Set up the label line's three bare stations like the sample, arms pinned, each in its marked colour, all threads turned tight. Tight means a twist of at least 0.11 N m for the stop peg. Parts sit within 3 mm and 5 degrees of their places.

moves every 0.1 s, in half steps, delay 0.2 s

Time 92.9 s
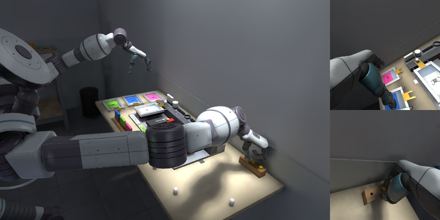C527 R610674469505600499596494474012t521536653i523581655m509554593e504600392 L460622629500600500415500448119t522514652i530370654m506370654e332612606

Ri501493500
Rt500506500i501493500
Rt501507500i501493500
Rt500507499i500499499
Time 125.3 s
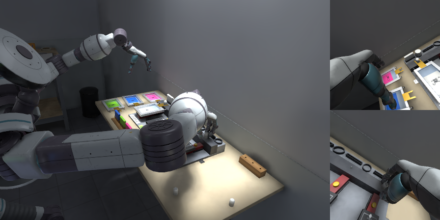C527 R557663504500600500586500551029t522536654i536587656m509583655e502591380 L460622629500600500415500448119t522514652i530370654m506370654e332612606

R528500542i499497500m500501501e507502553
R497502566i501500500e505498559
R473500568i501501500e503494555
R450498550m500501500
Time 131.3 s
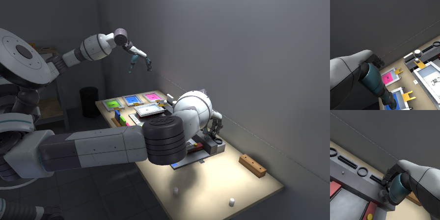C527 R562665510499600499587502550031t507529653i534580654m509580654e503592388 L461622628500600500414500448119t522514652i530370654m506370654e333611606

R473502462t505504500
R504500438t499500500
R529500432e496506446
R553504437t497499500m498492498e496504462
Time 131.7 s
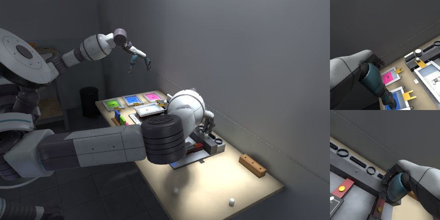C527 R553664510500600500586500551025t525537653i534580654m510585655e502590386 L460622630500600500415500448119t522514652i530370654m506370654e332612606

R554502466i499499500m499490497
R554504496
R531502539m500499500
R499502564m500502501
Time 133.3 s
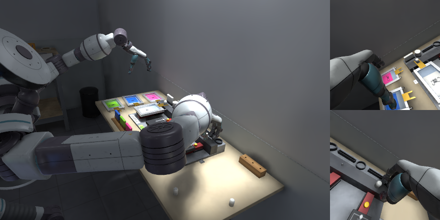C527 R563665500499600499586501550023t522536653i534581654m509579654e502592379 L460622628500600500415500448119t522514652i530370654m506370654e332612606

R476500562e502494550
R466500522
R465498483t514503501
R473496479t516501502
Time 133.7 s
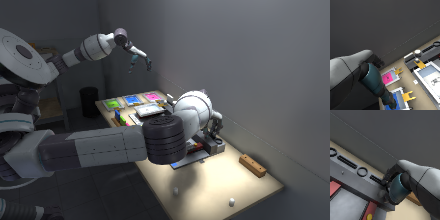C527 R563665509499600499587501550026t506534652i534580654m509580654e503591388 L461622628500600500414500448119t522514652i530370654m506370654e333611606

Rt515501501
R497500500t503500500
Rt498499500
hold
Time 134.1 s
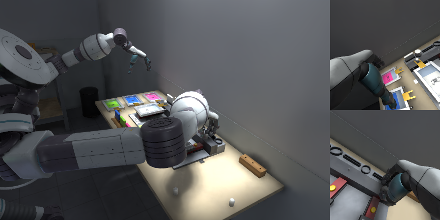C527 R559664507500600500586501550023t524536653i534580654m509580654e502591384 L460622629500600500415500448119t522514652i530370654m506370654e332612606

hold
hold
R500498497
hold
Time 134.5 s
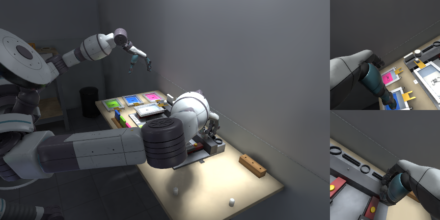C527 R559665507499600499587501550024t522536653i534580654m509580654e502591384 L460622629500600500415500448119t522514652i530370654m506370654e332612606

hold
hold
Rt500501500i500499500m500499500
Rt500505500i500496500m500496500
hold
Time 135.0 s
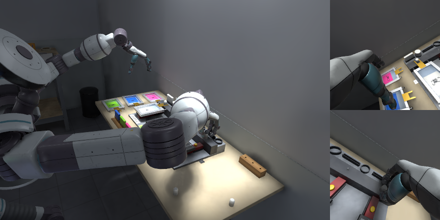C527 R559664506499600499587501550024t522536653i534580654m509580654e502591384 L460622629500600500415500448119t522514652i530370654m506370654e332612606

Rt499504500i500496500m500496500
Rt499504500i500496500m500496500
Rt500499500i500496500m500496500
Rt500499500i500501500m500496500
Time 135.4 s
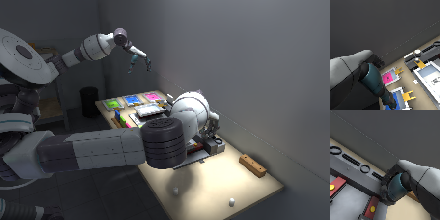C527 R559664506499600499587501550015t522540653i534576655m509576654e502591384 L460622629500600500415500448119t522514652i530370654m506370654e332612606

Rm500496500
Rm500496500
Rt500501500i500499500m501500500
Rt501508498i499496499m500498498
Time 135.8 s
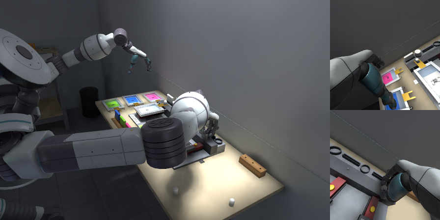C527 R559664506499600499587501550013t521539653i534577655m509571655e502591384 L460622629500600500415500448119t522514652i530370654m506370654e332612606

Rt501513496i499494498m500496497
R498500499500506500500t501513496i499494498m499495497
R500498500500530500500t501514496i499493498m499494498
R500498500500556500500t501516495i499491497m499493497e498480542
R499498502500570500500i498491497m500495498
R502498501498574499500t504518494i498491497m500494497e497476570
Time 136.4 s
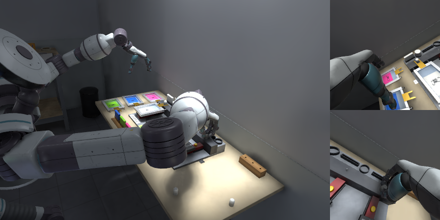C527 R559664506499600500590501543009t521543653i534575654m509569653e502591385 L460622629500600500415500448119t522514652i530370654m506370654e332612606

R503498500498574499500t506516495
R501498498498572499500t508519494i498492497m499492496
R501498498498568499500t509522493i498491497m499491496e495494576
R503498500497564500500t510522492i497490496
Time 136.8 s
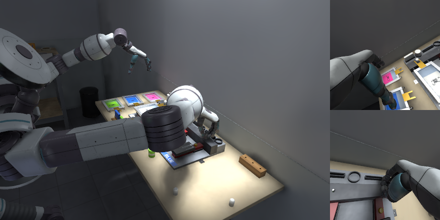C527 R559664506499600500600501495007t516543652i534573654m509569653e502587397 L460622629500600500415500448119t522514652i530370654m506370654e332611606

R503498500497560500500t512522492
R501498498497556500500t513522492e493508565
R501498498497542500500
R501498498497528500500t515521492i498489496
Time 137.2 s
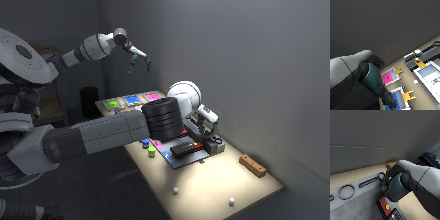C527 R559665506499600501590501457005t514545652i534572653m508567652e501587410 L460622629500600500415500448119t522514652i530370654m506370654e332611606

R500500500500494500500
Rt517521492m500496498
hold
Ri496487495m500498499
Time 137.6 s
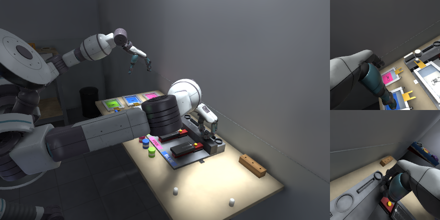C527 R558665506499600500577501436002t514546651i534573653m508564651e500588416 L460622629500600500415500448119t522514652i530370654m506370654e333612606

hold
R504500501500504500500t517521492
R506498502500516500500
R506498505499528502500
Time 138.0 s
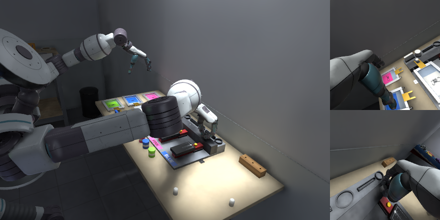C527 R558665506500600500581500442002t515546651i534574654m508564651e501588414 L460622629500600500415500448119t522514652i530370654m506370654e332612606

R502502501500498500500t519522492i497486495m500499500
hold
R501500498
hold
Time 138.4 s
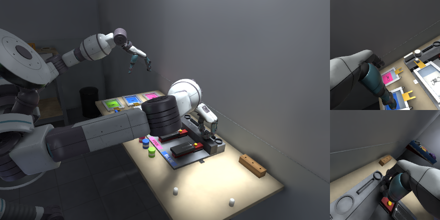C527 R558665506500600500577500436002t514546651i534574654m508564651e501589417 L460622629500600500415500448119t522514652i530370654m506370654e332612606

hold
Rt514520493i497486495
R502500501t508509498i499494498
Rt500499500i500500499m500501500
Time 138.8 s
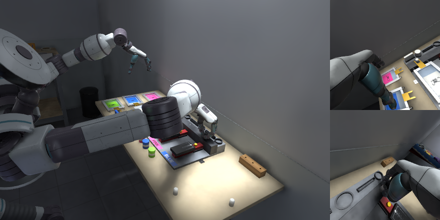C527 R558665506500600500580500440003t516546651i534574654m508564651e501589415 L460622629500600500415500448119t522514652i530370654m506370654e332612606

R502498501i500501500
Rt501499500
R502494501i500501500m500502500
R502484501t502499500i500502500m500503500
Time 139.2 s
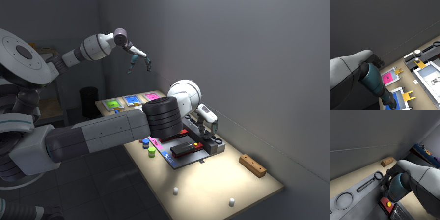C527 R558665506500600500580500440004t514544651i534575654m508564651e501589415 L460622629500600500415500448119t522514652i530370654m506370654e332612606

R500472500t503494500i500506500m500509501e496482502
R496464495500498500500t505490501i500509501m500518502e494474491
R491464483500494500500t505491501i500506500m501515502
R477472455500486500500t503496501i500502500m501508501
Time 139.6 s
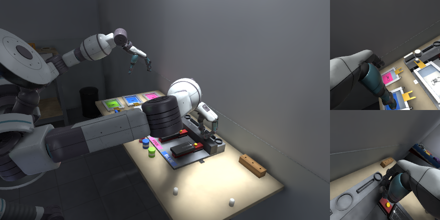C527 R558663506500600500580500440009t515542652i534577654m508567651e500587415 L460622629500600500415500448119t522514652i530370654m506370654e332612606

R462484428500478500500t502499501i500499500m500501501
R453496406500472500500i500498501m500500501e501484370
R448502400500470503500e495488365
R446508399500470503500i500499500e489496363
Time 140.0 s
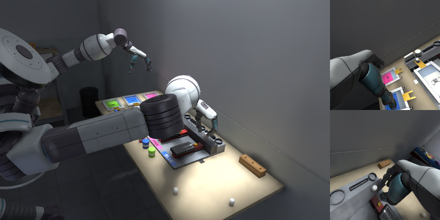C527 R554656499501600500585500447029t520533653i534584654m509583654e501583403 L460622629500600500415500448119t522514652i530370654m506370654e332611606

R447512402499470502500e485508365
R447516402499470502500e479516366
R447518402500470503500e472520368
R447518402500470503500e469542366
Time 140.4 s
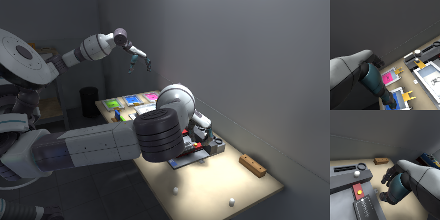C527 R544657478501600500594499466029t521533653i534582655m509583654e499582375 L460622629500600500415500448119t522514652i530370654m506370654e332612606

R448518403499470502500e464560362
R450520401499470502500e455562368
R450520401499470502500e443552371
R448520403500470503500
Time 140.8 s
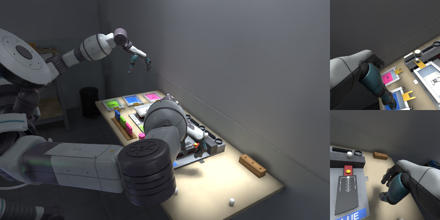C527 R533660459501600500599499486029t521533653i534582655m509583654e492590348 L460622629500600500415500448119t522514652i530370654m506370654e332612606

R447522404500470503500e425574375
R450524404499470502500e415576380
R454528409499472502500e410566391
R465530433500478503500
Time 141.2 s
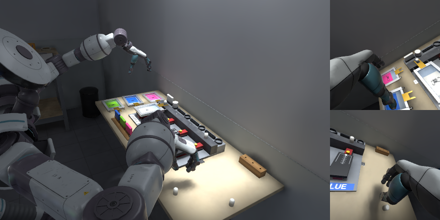C527 R522664440500600500600500508029t521533653i534582655m509583654e479602322 L460622629500600500415500448119t522514652i530370654m506370654e332612606

R477530457500484503500
R490520480
hold
R502502501500500500500
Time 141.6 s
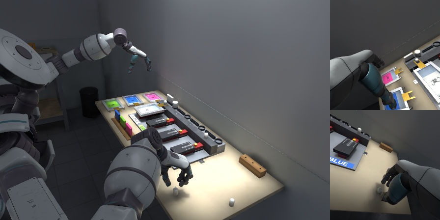C527 R515669426500600500597500523029t521533653i534582655m509583654e464613305 L460622628500600500415500448119t522514652i530370654m506370654e332612606

hold
hold
hold
hold
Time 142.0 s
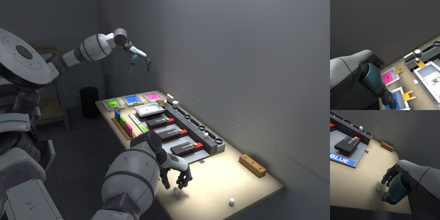C527 R514671424500600500597500525029t521533653i534582655m509583654e463613304 L460622629500600500415500448119t522514652i530370654m506370654e332612606

R499500502
R500500503
R500502503
hold
hold
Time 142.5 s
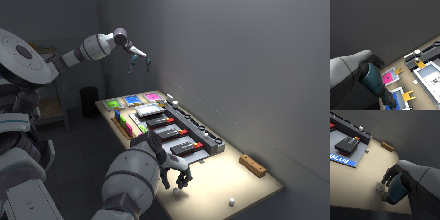C527 R514671425500600500597500525029t521533653i534582655m509583654e463613304 L460622629500600500415500448119t522514652i530370654m506370654e332612606

hold
R505512506
R512526511500498500500
R512534511
R508534506
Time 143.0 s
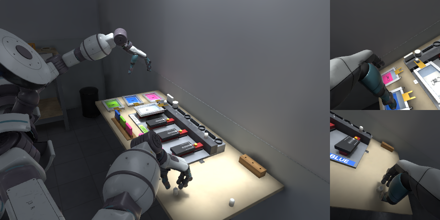C527 R514672425500600500597500525029t521533653i534582655m509583654e464613305 L460622629500600500415500448119t522514652i530370654m506370654e332612606

R503532502501500498500
R500528500
R498518499
hold
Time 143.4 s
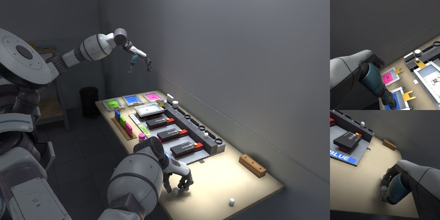C527 R516679427499600500597501526029t521533653i534582655m509583654e466614306 L460622629500600500415500448119t522514652i530370654m506370654e332612606

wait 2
Rt500504500i500496500m500496500
Rt500505500i500495500m500495500
Rt500505500i500494500m500495500
Rt500505500i500494500m500495500
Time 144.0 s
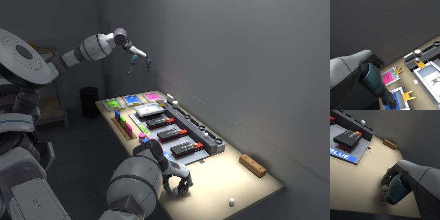C527 R516681427500600500597500526028t521533653i534582655m509583655e466614306 L460622629500600500415500448119t522514652i530370654m506370654e332612606

Rt500504500i500494500m500495500
Rt500505500i500494500m500495500
Rt500500499i499499500m500495500
Rt500503499i499498499m500499499
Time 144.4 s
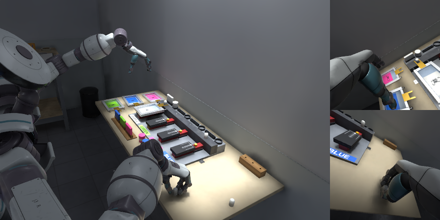C527 R516681427500600500597500526014t521540653i534574655m509575655e466614306 L460622629500600500415500448119t522514652i530370654m506370654e332612606

Rt501508498i499496498m500498498
Rt501512497i499495498m500497498
R500490503t501509498
R501470506500498500500
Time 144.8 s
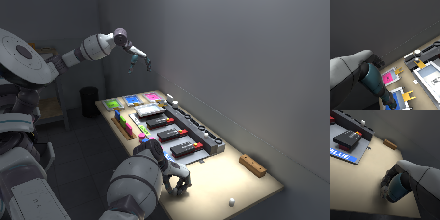C527 R516681427500600500597500526012t521541653i534572655m509573654e466614306 L460622629500600500415500448119t522514652i530370654m506370654e332612606

R505454524
R511446551500496500500t501509498e540466543
R518450582500494500500t501510497m499496498e562450567
R522458600500492500500
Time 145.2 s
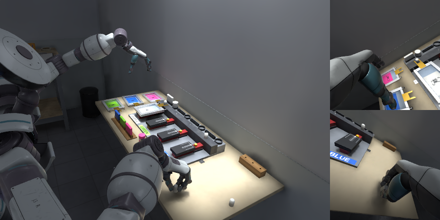C527 R516676428500600500596500527011t521541653i534572655m509573654e467613307 L460622629500600500415500448119t522514652i530370654m506370654e332612606

R522468607499492502500i499494498
R522470610500492500500
R522474610500492500500t501510497m500495498e561456602
R522476610501492498500t501511497
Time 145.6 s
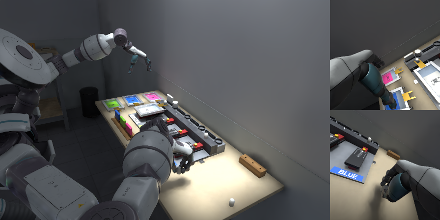C527 R520667447500600500595500531010t521542653i534572655m509573654e480603323 L460622629500600500415500448119t522514652i530370654m506370654e332612606

R524478611501494498500
R525480609501494498500
R525480609501494498500e536470601
R522480610501492498500
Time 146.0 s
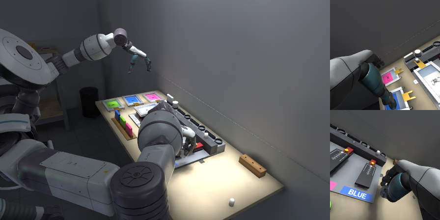C527 R525663469500600500593501536010t521542653i534572655m509573654e492596344 L460622629500600500415500448119t522514652i530370654m506370654e333612606

R522480610501492498500
R522484610501492498500e524488601
R525486609501492498500e518486602
R524486611501492498500e514488604
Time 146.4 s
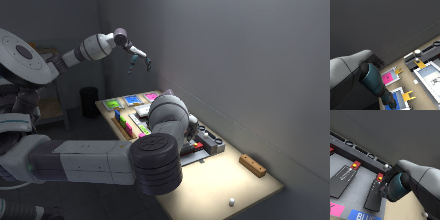C527 R530659491500600499591501541010t521542653i534572655m509573654e499591365 L460622629500600500415500448119t522514652i530370654m506370654e332612606

R525488609503494500500e511496601
R524490611503494500500e507498603
R525496609501494498500e504506601
R524500607501492498500e499506600
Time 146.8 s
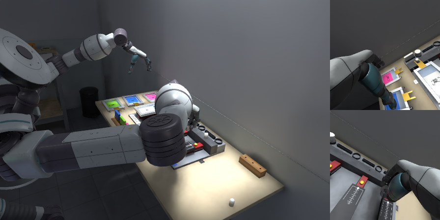C527 R535656514500600499589501545010t521542653i534572655m509573654e502588386 L460622629500600500415500448119t522514652i530370654m506370654e332612606

R519512587501494498500
R515524557
R508524526502498497500
R505512506
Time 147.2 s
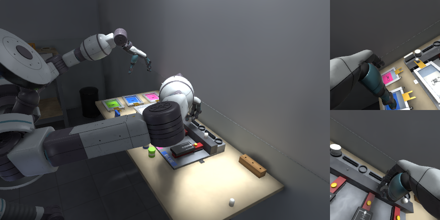C527 R539656535499600499587501550010t521542653i534572655m509573654e502590407 L460622629500600500415500448119t522514652i530370654m506370654e332612606

hold
hold
hold
hold
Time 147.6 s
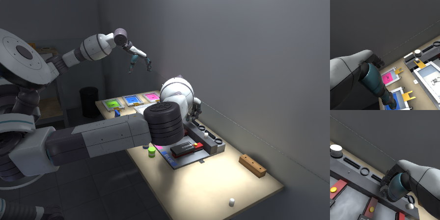C527 R540659538500600500586500550010t521542653i534572655m509573654e502592410 L460622629500600500415500448119t522514652i530370654m506370654e333612606

hold
hold
hold
hold
R500504500
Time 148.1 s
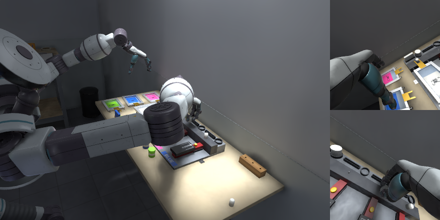C527 R540659538500600500586500550010t521542653i534572655m509573654e502592410 L460622629500600500415500448119t522514652i530370654m506370654e332612606

R503508500
R503512500
R503512500
R503512500
R502512501
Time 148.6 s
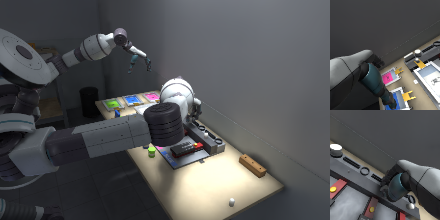C527 R540660538500600500586500550010t521542653i534572655m509573654e502593410 L460622629500600500415500448119t522514652i530370654m506370654e332612606

R500512500
R500512500
R500510500
R500506500t500511497
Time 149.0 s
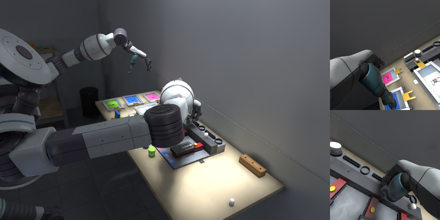C527 R541663538500600500586500550010t521542653i534572655m509573654e503594410 L460622629500600500415500448119t522514652i530370654m506370654e332612606

hold
hold
R503500500t500506498i499496499m500497499
R506498499499500502500t500501500i500499500m500499500
Rt500499500i500501500m500501500
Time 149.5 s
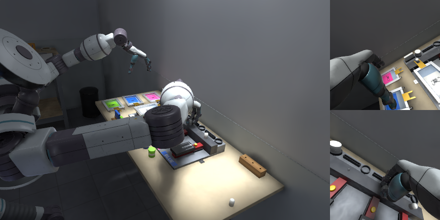C527 R541664538500600500586500550010t521542653i534572654m509573654e503595410 L460622629500600500415500448119t522514652i530370654m506370654e332612606

R504498498499500502500
Ri500502500m500502500
R504498501t500500499m500502500
R518500509t499497500i500504500m500504500e497496510
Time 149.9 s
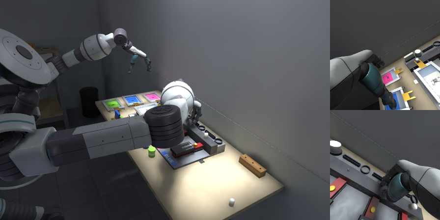C527 R541664538499600499586501550013t522540653i534573655m509574654e503595410 L460622629500600500415500448119t522514652i530370654m506370654e332612606

R528500519t499496500i500506500m500505500
R518500529t499498499
R497504533t500505498
R471504528t502511498
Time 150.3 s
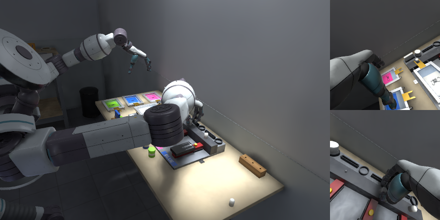C527 R544663540499600499586501550028t521529654i534577655m509578654e502594413 L460622629500600500415500448119t522514652i530370654m506370654e333612606

R454502518t504514498
R456498489e500486480
R473496459t501502501e504488458
R503498437t500499501e506490442
